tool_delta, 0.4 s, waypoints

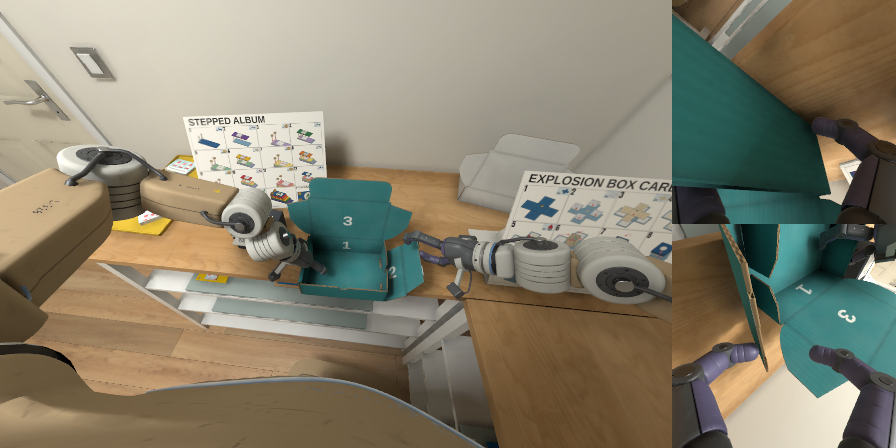R 182 451 303, -59 60 54, -68 -73 7, 47, tips 0 -32 130, 0 32 131. L -68 567 340, 27 89 37, -75 -4 66, 52, tips 0 35 133, 0 -34 132. Base. Head 12 50. Camera 574, 0 77 64, 100 0 0

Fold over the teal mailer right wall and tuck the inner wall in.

R502413479488495507501t500500501i500500500 L507498509497501501518t500501500i500482507 B500499499
